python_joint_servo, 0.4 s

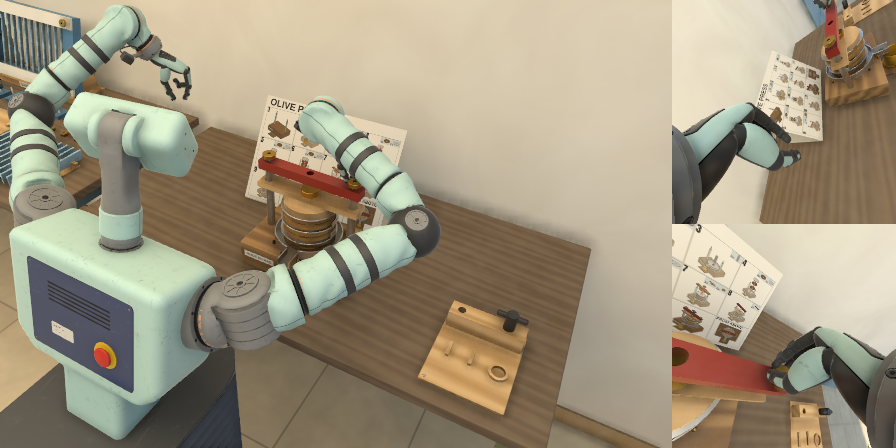R joints 104 66 -56 108 122 -137 137, 557 -195 1061, 0 0 -100, 89 -45 0, 9, tips 18 28 103, 19 44 104, 1 56 106. L joints 100 79 -48 78 144 -105 13, 580 304 1118, -1 0 -100, -65 76 1, 6, tips 13 -26 104, 13 -53 105, 6 -36 62. Torso joints 153. Base. Camera -354 -600 1720, 71 34 -62, 47 -88 5
right.servo_j([1.821, 1.143, -0.975, 1.887, 2.126, -2.391, 2.396])
right.gripper.move(0.009)
right.move_thumb(0.018, 0.028, 0.103)
right.move_index(0.019, 0.044, 0.104)
right.move_middle(0.001, 0.056, 0.106)
left.servo_j([1.743, 1.379, -0.846, 1.354, 2.511, -1.826, 0.222])
left.gripper.move(0.006)
left.move_thumb(0.013, -0.026, 0.104)
left.move_index(0.013, -0.053, 0.105)
left.move_middle(0.006, -0.036, 0.062)
torso.move(0.153)
base.move(0.000, 0.000, 0.000)

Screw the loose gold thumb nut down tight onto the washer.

right.servo_j([1.817, 1.151, -0.972, 1.890, 2.131, -2.389, 2.391])
right.gripper.move(0.020)
right.move_thumb(0.016, 0.021, 0.103)
right.move_index(0.019, 0.051, 0.104)
right.move_middle(0.002, 0.060, 0.105)
left.servo_j([1.745, 1.376, -0.848, 1.353, 2.509, -1.826, 0.224])
left.gripper.move(0.007)
